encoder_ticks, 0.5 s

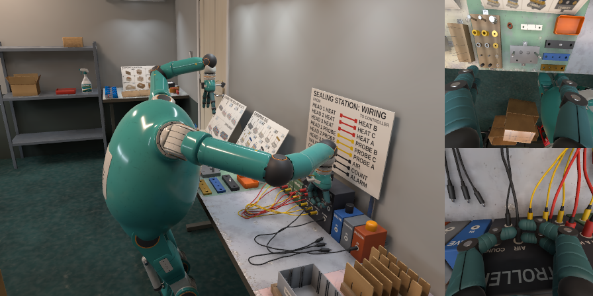R joints 73 65 -58 84 87 -85 -58, 535 -307 96, 2 8 -100, -2 100 8, 4, tips 0 -12 129, 12 8 131, -12 10 131. L joints 94 110 -53 124 -58 103 -46, 299 360 337, 0 0 -100, 0 -100 0, 126, tips 0 75 145, 12 -74 147, -12 -74 147. Torso joints 468. Base. Camera -163 -1268 733, 29 89 -34, 95 -31 1
2883,2789,1385,3005,3043,1084,1393,4,0,-12,129,12,8,131,-12,10,131,3118,3295,1449,3460,1382,3219,1520,126,0,75,145,12,-74,147,-12,-74,147,468,0,0,2048

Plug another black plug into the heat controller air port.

2882,2791,1386,3011,3037,1086,1397,0,0,2,120,12,-3,124,-12,-1,124,3117,3294,1448,3459,1381,3218,1520,126,0,75,145,12,-74,147,-12,-74,147,468,0,0,2048
